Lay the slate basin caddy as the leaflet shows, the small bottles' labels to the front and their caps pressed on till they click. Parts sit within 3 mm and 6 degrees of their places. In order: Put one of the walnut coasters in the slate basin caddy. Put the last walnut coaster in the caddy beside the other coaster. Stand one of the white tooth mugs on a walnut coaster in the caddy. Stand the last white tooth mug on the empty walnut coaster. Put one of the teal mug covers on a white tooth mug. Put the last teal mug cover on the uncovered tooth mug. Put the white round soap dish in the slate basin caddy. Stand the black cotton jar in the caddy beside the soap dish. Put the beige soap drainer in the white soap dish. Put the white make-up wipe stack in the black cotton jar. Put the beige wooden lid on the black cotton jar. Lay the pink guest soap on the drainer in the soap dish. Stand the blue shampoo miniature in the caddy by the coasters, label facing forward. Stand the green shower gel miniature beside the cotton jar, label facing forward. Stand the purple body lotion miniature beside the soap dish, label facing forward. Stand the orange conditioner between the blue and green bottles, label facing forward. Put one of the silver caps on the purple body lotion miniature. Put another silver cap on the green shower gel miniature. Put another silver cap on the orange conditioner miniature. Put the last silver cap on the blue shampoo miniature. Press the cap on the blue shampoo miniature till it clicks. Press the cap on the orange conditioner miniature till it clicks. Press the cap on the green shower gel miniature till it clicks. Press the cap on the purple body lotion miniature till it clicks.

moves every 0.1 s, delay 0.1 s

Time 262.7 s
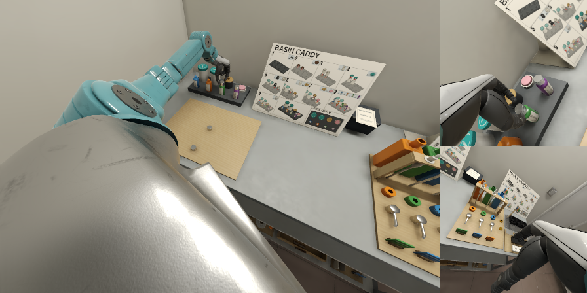C556 R639569206500600500583500556096t515488623i521606624m504606625e593565141 L506607429500600500428500430018t515476624i515429625m506457574e456566349

L492480471500502500500
L490488459499503500500
L489496452499504500500e456505479
L489501450499504500500e463512476
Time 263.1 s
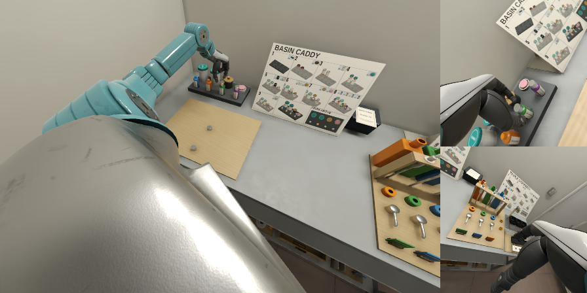C556 R639569206500600500583500556096t515488623i521606624m504606625e593565141 L503599417500600501426500432020t515478624i516429625m506456574e442564346

L488506450499504500500
L488510451499504500500
L487513452499504500500
L487515453499504500500
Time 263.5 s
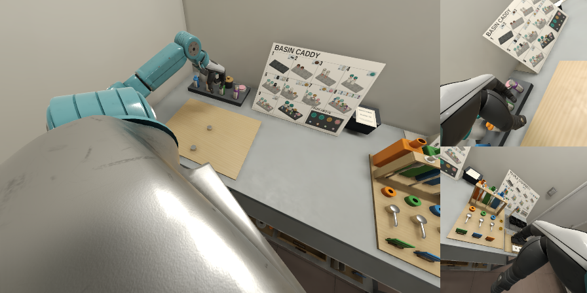C556 R639569206500600500583500556096t515488623i521606624m504606625e593565141 L499600399500600501423500436020t515478624i516429625m506456574e429572335

L487519454499504500500
L488522455499503500500
L490525459499503500500
L492528464500503500500
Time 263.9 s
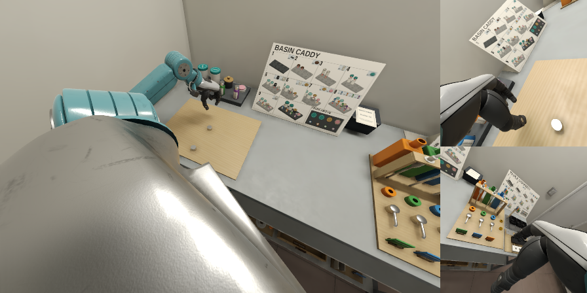C556 R639569206500600500583500556096t515488623i521606624m504606625e593565141 L493608377500600500419500441020t515478624i516429625m506456574e421581319

L494527475500503500500
L497522487
L499515496
L500507499
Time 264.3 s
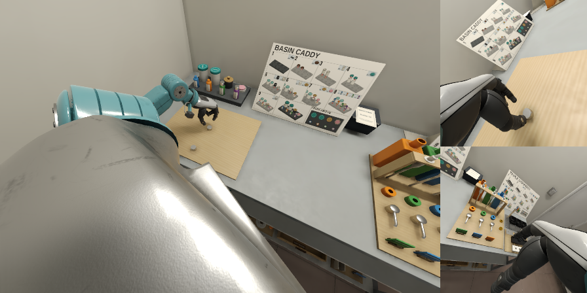C556 R639569206500600500583500556096t515488623i521606624m504606625e593565141 L491618366500600501417500444020t515478624i516429625m506456574e417586307

hold
L500500500
hold
L500504500
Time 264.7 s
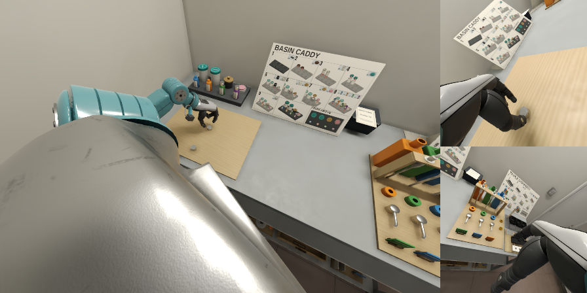C556 R639569206500600500583500556096t515488623i521606624m504606625e593565141 L490621365500600500417500444020t515478624i516429625m506456574e418586306

L500510500
L500514500t500495500i500504500
L500515500499500500500
L499512500
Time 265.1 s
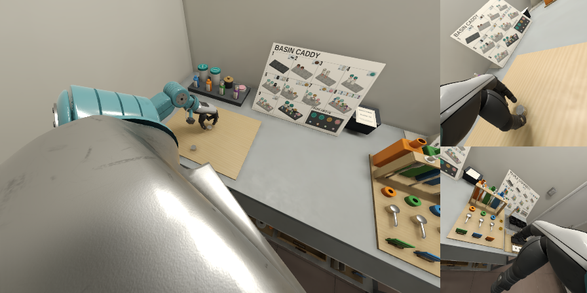C556 R639569206500600500583500556096t515488623i521606624m504606625e593565141 L490624365500600500417500444019t515477624i516429625m506456574e418587305

L500506500t500496500i500504500
L500502500t500497500
Lt500497500i500504500
Lt500496500i500504500
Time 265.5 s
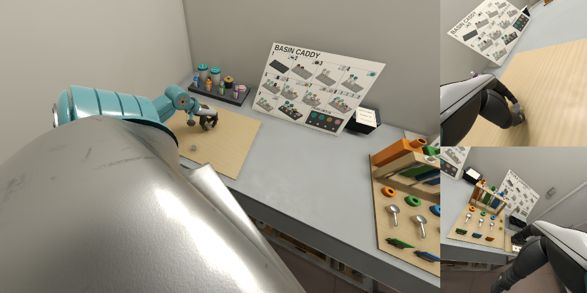C556 R639569206500600500583500556096t515488623i521606624m504606625e593565141 L490628365500600499417500444010t515471624i516435625m506456574e418588305

Li500504500
Lt500498499i500502499
Lt500495498i500506498m500500497
Lt501493498i501507498
Lm500500497
Lm500500497
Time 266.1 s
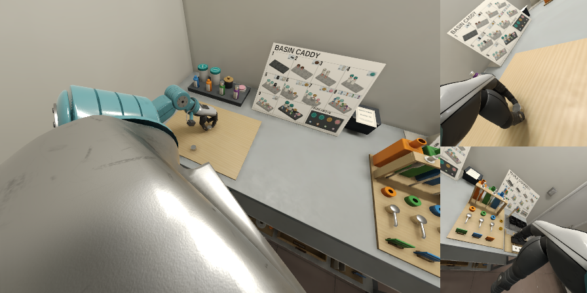C556 R639569206500600500583500556096t515488623i521606624m504606625e593565141 L490628365500600499417500444008t515470624i515436625m506456572e418588305

L500495500m500500497
L500486500m500500497
L499476507500498500500t500493498m500500497
L499469519500494500500
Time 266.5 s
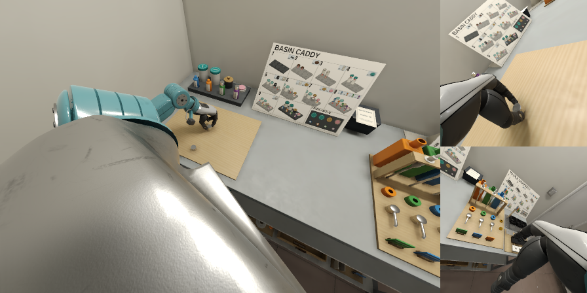C556 R639569206500600500583500556096t515488623i521606624m504606625e593565141 L490626365500600499417500444008t516470624i516436625m506456569e418587305

L499466531500492500500m500500497
L499468540500491500500
L499471545500491500500m500500497
L498474548501490500500
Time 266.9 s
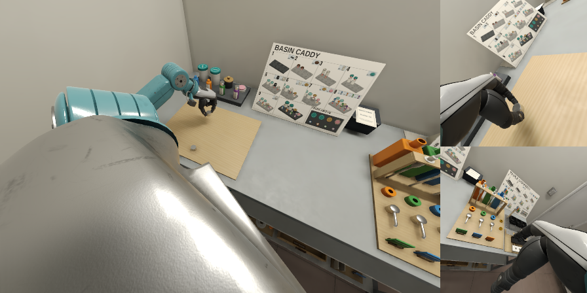C556 R639569206500600500583500556096t515488623i521606624m504606625e593565141 L490612377500600499423500436008t515469624i516436625m506456565e420583316

L498477550501490500500
L498480551501489500500t501494499m500499499
L498484552501489501500
L498488553501489501500
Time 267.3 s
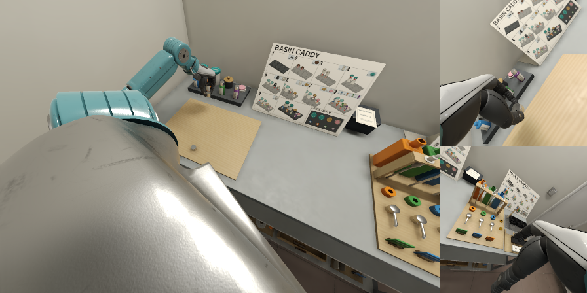C556 R639569206500600500583500556096t515488623i521606624m504606625e593565141 L489603395500600499432500427008t515469624i516436625m506456564e426575330

L499493553501489500500
L499498552501490499500
L498502550501491500500
L497507547501490500500
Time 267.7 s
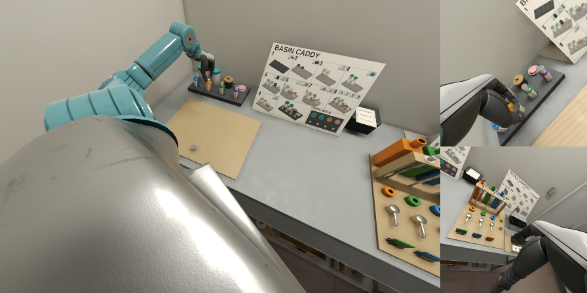C556 R639569206500600500583500556096t515488623i521606624m504606625e593565141 L489598418500600499445499417009t515469624i516436625m506455563e434563343

L498512541501491500500
L501517525501495500500
L503517511
L502511503501500501500
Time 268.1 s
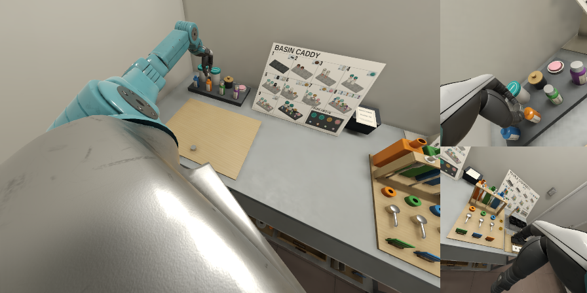C556 R639569206500600500583500556096t515488623i521606624m504606625e593565141 L487601436501600499456499410009t515469624i516436625m506455563e448561350

hold
hold
hold
L501501500
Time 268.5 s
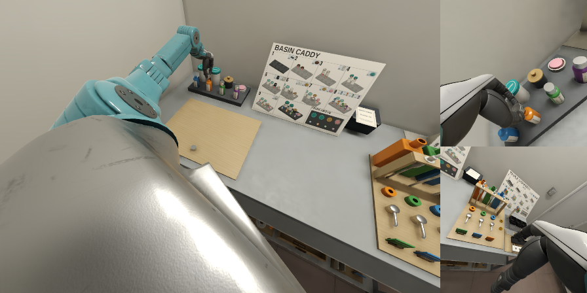C556 R639569206500600500583500556096t515488623i521606624m504606625e593565141 L487605437500600500457500410009t515469624i516436625m506455563e450562350

hold
L500501499
L500503498
L500504499
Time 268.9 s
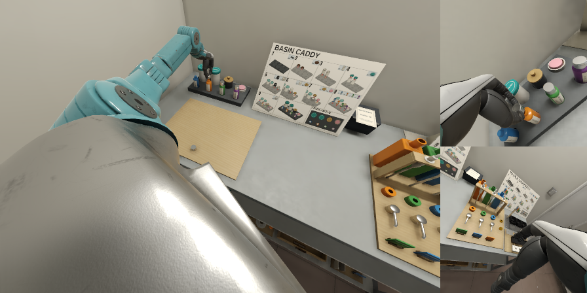C556 R639569206500600500583500556096t515488623i521606624m504606625e593565141 L488605437500600500456500410009t515469624i516436625m506455563e450562350

L500505499500500499500
L500505499
L500505499
L500505500
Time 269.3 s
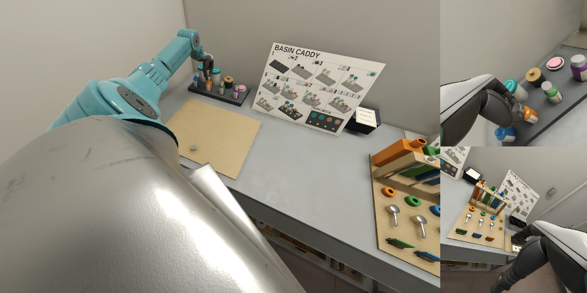C556 R639569206500600500583500556096t515488623i521606624m504606625e593565141 L488607437501600500457500410009t515469624i516436625m506455563e449563349

L500505500
L500504500
L500504500
L500503500
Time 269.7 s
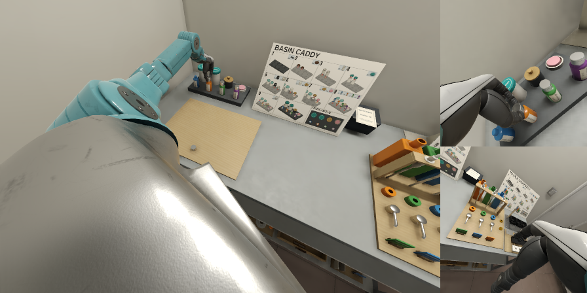C556 R639569206500600500583500556096t515488623i521606624m504606625e593565141 L488609437501600500456500410009t515469624i516436625m506455563e450564349

L500502500
hold
hold
Lt500496499i500504499
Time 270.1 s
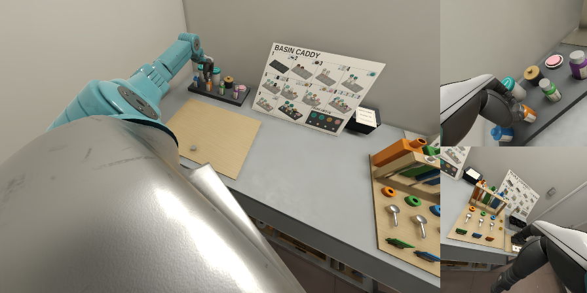C556 R639569206500600500583500556096t515488623i521606624m504606625e593565141 L488610437501600500457500410009t515470624i516436625m506455563e450564349

L500500500t500499500i500501500
Lt500501500i500499500
Lt500502500i500498500
Lt500502500i500498500
Lt500503500i500497500
Lt500504500i500497500m500500501
Lt500504500m500501505
Li500498500m500502507
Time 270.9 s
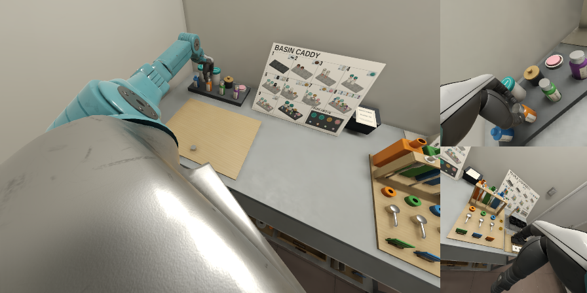C556 R639569206500600500583500556096t515488623i521606624m504606625e593565141 L488610437500600500457500410015t515473624i516432625m506455563e450564349

Lm500502508
Lm500500506
L500499500
hold
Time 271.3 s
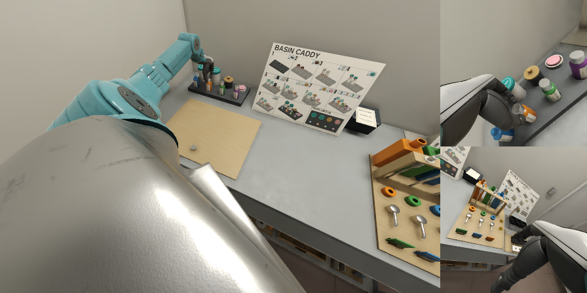C556 R639569206500600500583500556096t515488623i521606624m504606625e593565141 L488610437501600500457500410017t515476624i516430625m506457571e450564349

Lm500500502
L500497500
L500489500
L500481498500502500500t500502500i499498500
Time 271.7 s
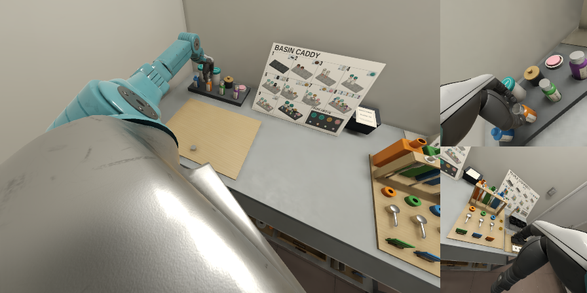C556 R639569206500600500583500556096t515488623i521606624m504606625e593565141 L488610437500600500457500410017t515476624i516430625m506457574e450564349

L498479490500506500500
L497482479500511500500t500502500e476497493
L496487468500514500500e471506486
L495492460500515500500e468511481
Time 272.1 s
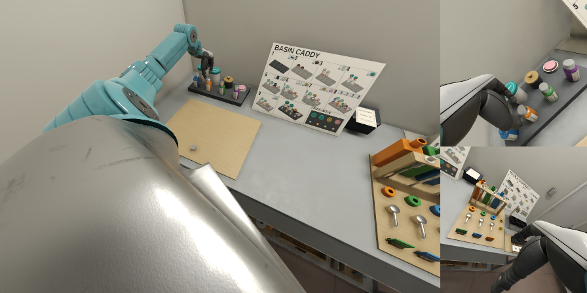C556 R639569206500600500583500556096t515488623i521606624m504606625e593565141 L487601432500600500449500414020t515478624i515428625m506457574e443562348

L494497453499514500500e468516477
L494498449499514500500
L493500447499515500500
L492502447500517500500
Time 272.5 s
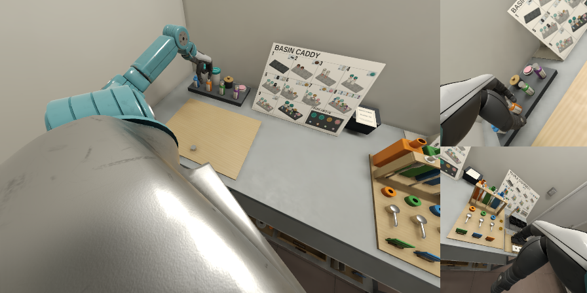C556 R639569206500600500583500556096t515488623i521606624m504606625e593565141 L485599414500600501432501426020t515478624i515428625m506457574e430568338

L492504447499519500500
L492506446499519500500
L493508447499519500500
L493509447499519500500e484511469
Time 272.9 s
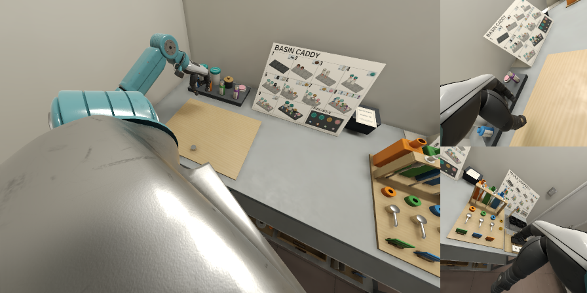C556 R639569206500600500583500556096t515488623i521606624m504606625e593565141 L482600391500600501416501446020t515478624i515428625m506457574e423578325

L493511447499519500500e483507468
L493513447499518500500
L493514448499517500500
L494515449499516500500
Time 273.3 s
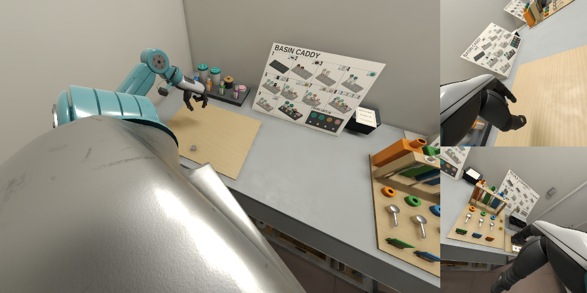C556 R639569206500600500583500556096t515488623i521606624m504606625e593565141 L479604369500600501404501471020t515478624i515428625m506457574e416582311

L494518449499516500500
L494519451499516500500
L494520457499516500500
L496521465499517500500
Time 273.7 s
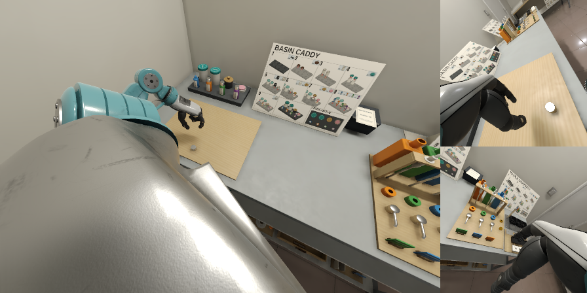C556 R639569206500600500583500556096t515488623i521606624m504606625e593565141 L476610350500600501400500491020t515478624i515428625m506457574e412585295

L497521478499512500500
L498519490
L500512497
hold
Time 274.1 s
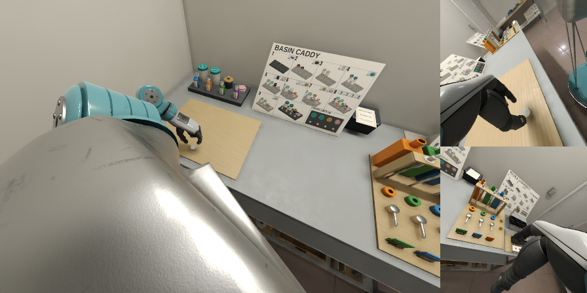C556 R639569206500600500583500556096t515488623i521606624m504606625e593565141 L474620337500600500401500510020t515478624i515428625m506457574e411585287

hold
hold
hold
L499507500
L499514500t500497500i500503500
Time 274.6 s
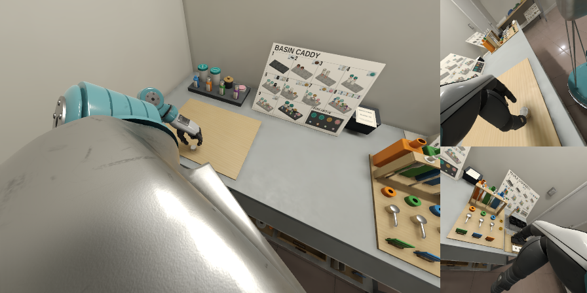C556 R639569206500600500583500556096t515488623i521606624m504606625e593565141 L475621337500600500401500510020t515478624i515428625m506457574e411586286

L499516500t500495500i500505500
L499514500i500505500
L500509500t500496500i500506500
Lt500496500i500506500
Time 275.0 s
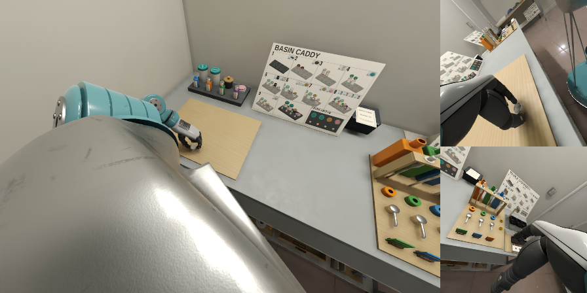C556 R639569206500600500583500556096t515488623i521606624m504606625e593565141 L474627337500600500401500510014t515474624i515432626m506457574e412587284

Lt500496500i500506500
Lt500496500i501506500
Lt500498499i500503499
Lt501494498i501507497m500500498
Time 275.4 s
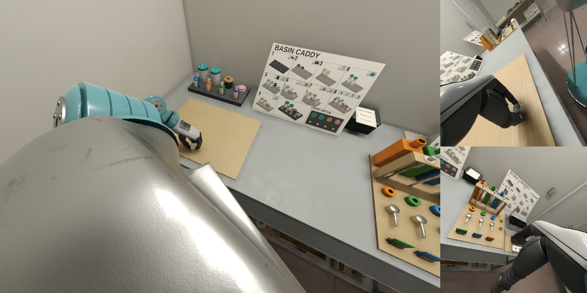C556 R639569206500600500583500556096t515488623i521606624m504606625e593565141 L474628337500600500401500510010t515472625i515437626m506457574e412587284

Lt501492498i501508497m500500497
Lt501491498
Lm500500497
Lm500500497
L500499500m500500497
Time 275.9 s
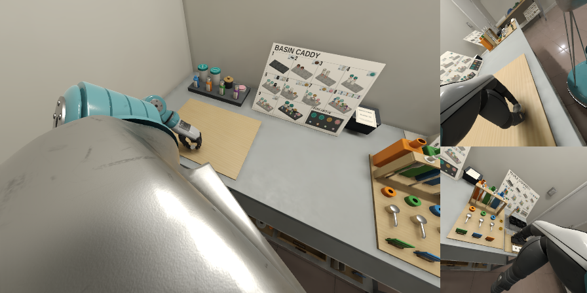C556 R639569206500600500583500556096t515488623i521606624m504606625e593565141 L474628337500600500401500510009t515471624i515438625m507457571e412587284

L500491500
L499483501500499501500m500500497
L499479507500495500500
L499478516500489500500
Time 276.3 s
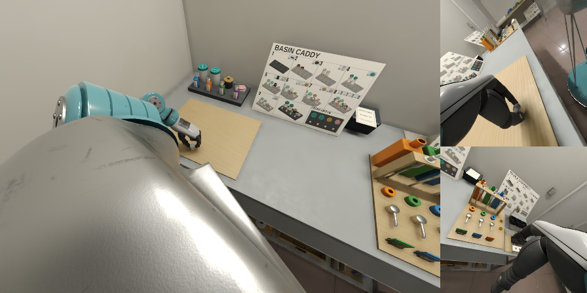C556 R639569206500600500583500556096t515488623i521606624m504606625e593565141 L474624337500600500400500510009t515471624i515438625m507456568e411586285

L499479526500484500500m500500497
L499480533500482500500
L498480540500482500500
L497480545500482500500m500499498
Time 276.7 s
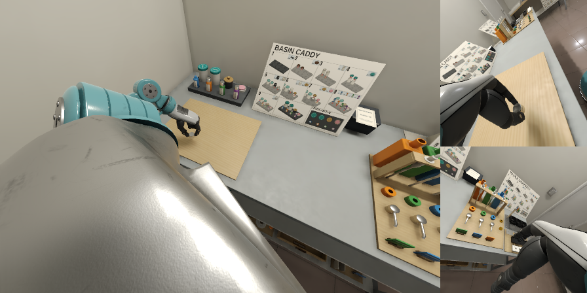C556 R639569206500600500583500556096t515488623i521606624m504606625e593565141 L474615347500600500401500489009t515471624i515438625m507456565e412586291

L497483546500482500500
L498485543500482500500
L498486541501482500500
L498487541501482500500
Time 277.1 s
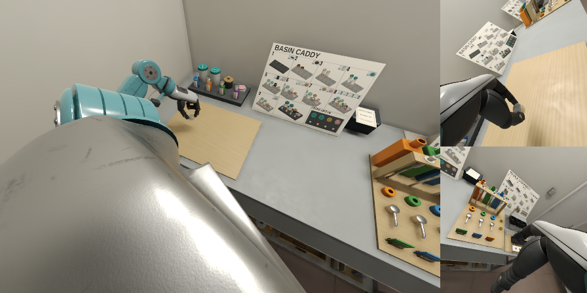C556 R639569206500600500583500556096t515488623i521606624m504606625e593565141 L473608366500600499407500464009t515471624i515438625m507455563e414584304

L498489541501481500500
L498490540500481500500
L498491540500481500500
L498492541501481500500
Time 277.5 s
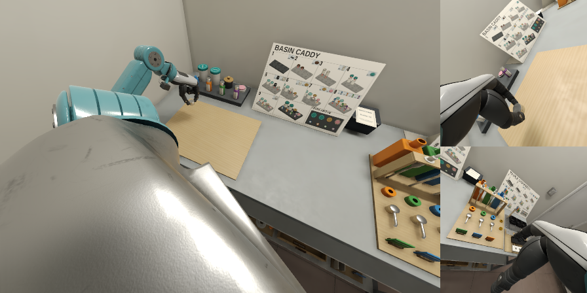C556 R639569206500600500583500556096t515488623i521606624m504606625e593565141 L472603383500600499420500440009t515471624i515438625m507455563e417581315

L497493541501481501500
L497494541501482501500
L498495540501482500500
L499497540501481500500
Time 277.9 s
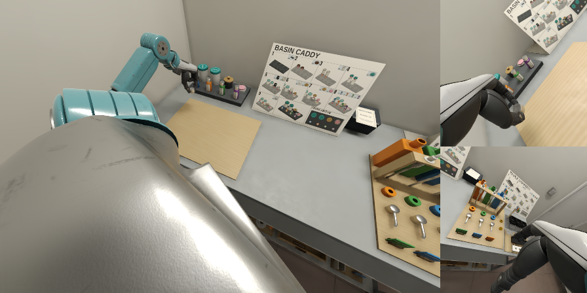C556 R639569206500600500583500556096t515488623i521606624m504606625e593565141 L471600399500600499437499422009t515471624i515438625m507455563e421576325

L498498541500481500500
L498499542500481500500
L499501544501482500500
L499502546501484500500
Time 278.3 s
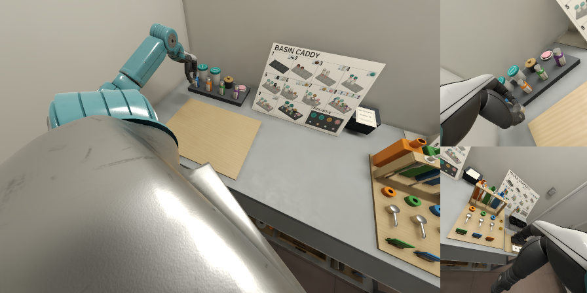C556 R639569206500600500583500556096t515488623i521606624m504606625e593565141 L470598418500600499464499407009t515471624i515438625m507455563e427568336

L498502541501486500500
L498503534501487500500
L498505530501487500500
L498507528501485500500
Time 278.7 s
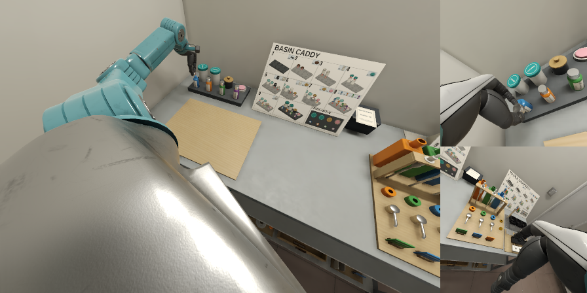C556 R639569206500600500583500556096t515488623i521606624m504606625e593565141 L469599434500600499483499401009t515471624i515438625m507455563e436559346

L500510524500484501500
L502513516500489501500
L503514508500495501500
L502511503
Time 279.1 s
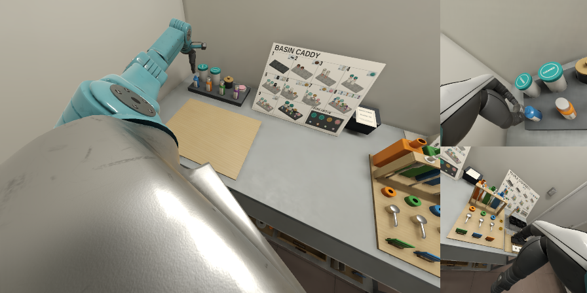C556 R639569206500600500583500556096t515488623i521606624m504606625e593565141 L468602445500600499505499400009t515471624i515438625m507455563e451558351

hold
hold
hold
L500501500501500499500
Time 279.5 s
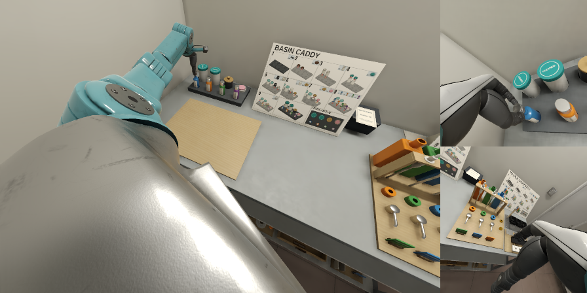C556 R639569206500600500583500556096t515488623i521606624m504606625e593565141 L468605446500600499507499400009t515471624i515438625m507455563e453558352

L501503501
L501505501
L501505500
L500506500
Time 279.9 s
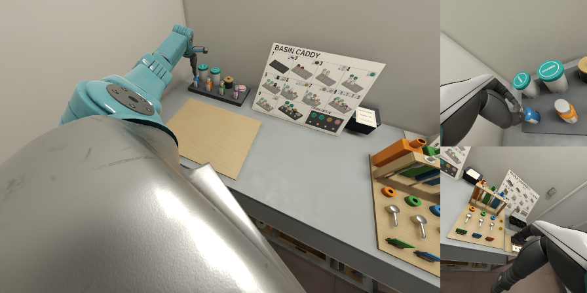C556 R639569206500600500583500556096t515488623i521606624m504606625e593565141 L469606446501600500507500400009t515471624i515438625m507455563e453559351

L500506500
L500505500
L500505500
L500504500
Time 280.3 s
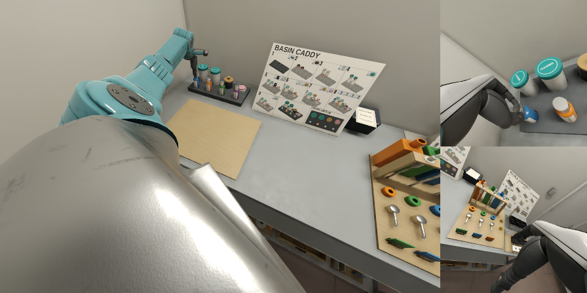C556 R639569206500600500583500556096t515488623i521606624m504606625e593565141 L469609446501600500507500400009t515471624i515438625m507455563e454560351

hold
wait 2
Lt501496499i501503499
Lt500501500i500501500
Li500499500
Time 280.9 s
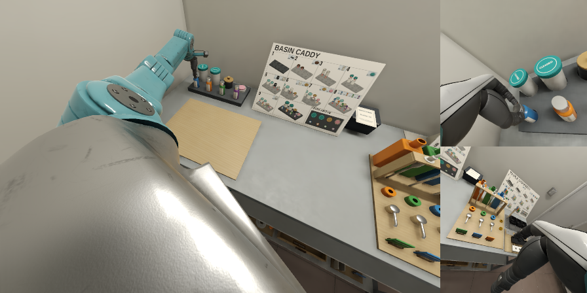C556 R639569206500600500583500556096t515488623i521606624m504606625e593565141 L469610446501600500507500400009t515471624i515438625m507455563e454560351

Lt500502500i500498500
Lt500502500i500498500
Lt500503500i500497500
Lt500503500i500495500m500501504
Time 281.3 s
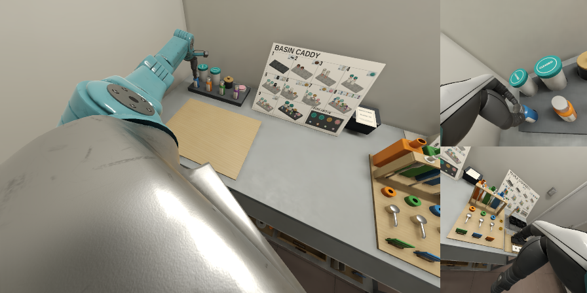C556 R639569206500600500583500556096t515488623i521606624m504606625e593565141 L469610446501600500507500400013t515473624i515435625m507455563e454560351

Lm500502507
Lm500502507
Lm499500506
Lm499499505
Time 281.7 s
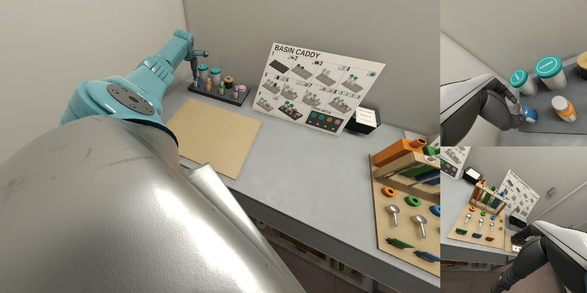C556 R639569206500600500583500556096t515488623i521606624m504606625e593565141 L469610446501600500507500400017t515476624i515431625m507457569e454560351

L500499500
hold
L500499500
L500495500
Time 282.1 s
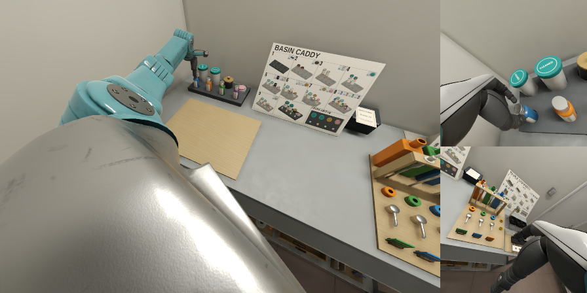C556 R639569206500600500583500556096t515488623i521606624m504606625e593565141 L469610446501600500507500400018t515476624i516430625m506457573e454560351

L500488500
L500480499501501500500
L501473499501502500500
L501475499500506500500
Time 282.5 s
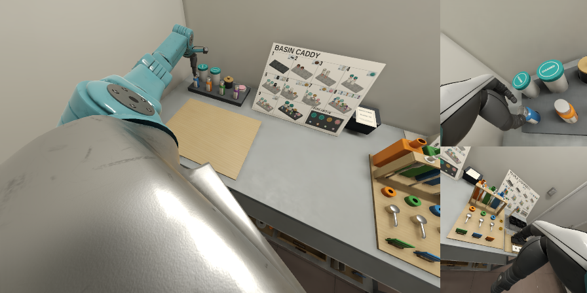C556 R639569206500600500583500556096t515488623i521606624m504606625e593565141 L469605446501600501507501400018t515476624i516430625m506457574e452559351

L501483499499512500500
L501490499500516500500
L501492500500518500500
L501494500500516500500
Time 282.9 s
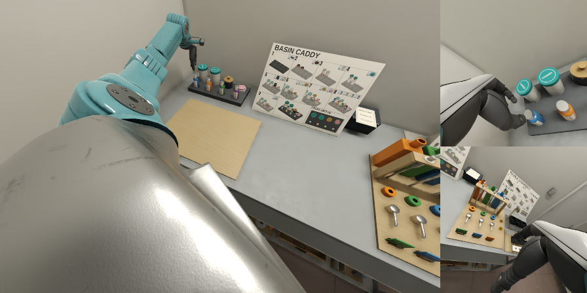C556 R639569206500600500583500556096t515488623i521606624m504606625e593565141 L469597446500600501492501400018t515476624i516430625m506457574e450556352

L501495499500512500500
L500497499500508500500
hold
L501500500500501500500
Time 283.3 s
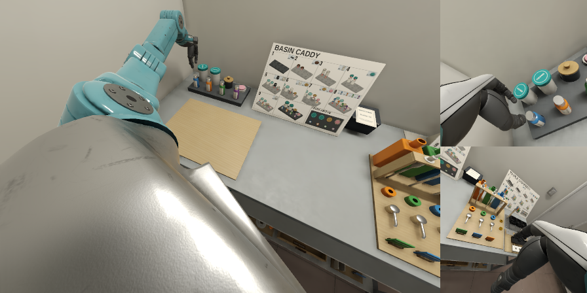C556 R639569206500600500583500556096t515488623i521606624m504606625e593565141 L469595446500600501473501404018t515476624i516430625m506457574e450554352

L501500500
hold
Lt500501500i500498500m500500501
Lt500509502i500489502m500500509
